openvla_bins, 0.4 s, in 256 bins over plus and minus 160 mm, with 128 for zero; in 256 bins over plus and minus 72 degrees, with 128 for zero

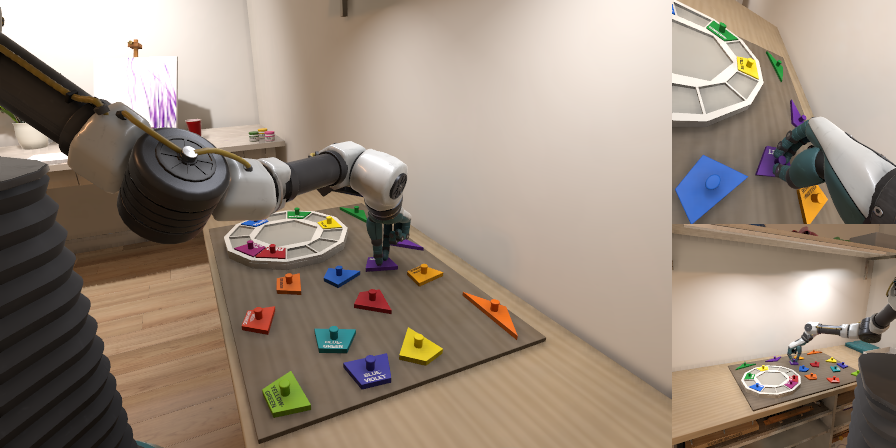R 90 64 786, 2 92 40, 28 -39 88, 6, tips 15 35 125, 24 56 126, 6 56 126, -9 40 66, -21 39 59. Base. Camera 407, -3 -92 -39

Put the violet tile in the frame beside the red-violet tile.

127 99 115 128 128 128 0 128 128 128 128 128 128 128 128 128 128 128 126 128 128 127 128 128 128
